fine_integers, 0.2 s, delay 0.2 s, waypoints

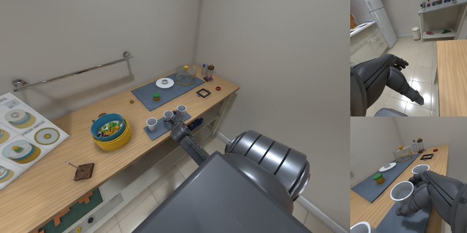R 492 -326 56, 84 14 -53, 17 -99 0, 69, tips 12 -1 105, 20 80 105, 6 80 106, -8 34 53, -18 33 49. L 340 361 151, 36 20 -91, 59 -81 5, 81, tips 13 10 103, 18 -89 104, 3 -90 105, -11 -90 102, -24 -88 86. Base. Head -40 49. Camera 112 -50 590, 51 -43 -75, -64 -77 0
49193,-32603,5562,-26696,-2309,-14823,6853,1237,-137,10462,2014,7970,10529,576,7982,10553,-840,3415,5317,-1778,3293,4915,33986,36098,15138,-28413,-9404,-6400,8060,1266,1037,10329,1774,-8902,10426,334,-8952,10525,-1055,-9012,10209,-2362,-8790,8573,0,0,0,-6984,8482

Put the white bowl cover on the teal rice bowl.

47938,-33285,8519,-26696,-2309,-14823,7224,1237,-337,10462,2014,8170,10529,576,8182,10553,-840,3411,5461,-1748,3297,4939,34018,36096,15216,-28479,-9450,-6383,8060,1264,1028,10332,1775,-8898,10428,335,-8947,10526,-1057,-9014,10208,-2364,-8788,8574,19,-22,-1,-6976,8482
